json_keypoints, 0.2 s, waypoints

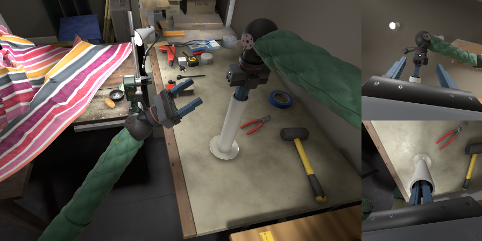R 848 71 293, 0 0 -100, 67 -75 0, 7. L 729 181 352, 61 -56 56, -68 -74 0, 77. Camera 318 -35 761, 55 34 -76, 55 -83 3
{"right": {"points": [848.5, 71.0, 413.3, 839.3, 80.7, 293.3, 857.0, 60.8, 293.3]}, "left": {"points": [655.4, 247.7, 284.8, 696.5, 144.9, 351.7, 761.8, 216.2, 351.3]}}

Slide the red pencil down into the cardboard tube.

{"right": {"points": [847.7, 71.2, 407.6, 839.1, 80.2, 287.7, 855.5, 61.9, 287.6]}, "left": {"points": [655.6, 247.7, 284.8, 696.6, 144.8, 351.6, 761.9, 216.0, 351.2]}}
